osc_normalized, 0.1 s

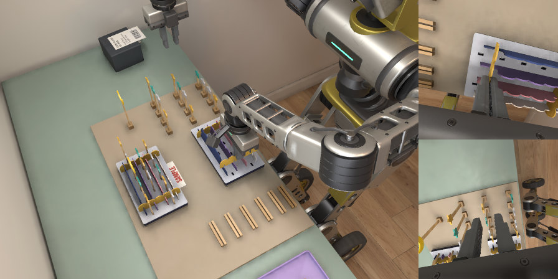R 398 -361 216, 0 1 -100, -100 1 0, 20. L 383 -11 79, 0 0 -100, -1 -100 0, 1. Base. Camera 684 481 920, -24 -55 -80, -88 47 -6

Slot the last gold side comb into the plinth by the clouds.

[0.000, 0.000, 0.000, 0.000, 0.000, 0.000, 0.63, 0.000, 0.000, -0.011, 0.000, 0.000, 0.000, 1.00, 0.000, 0.000, 0.000]
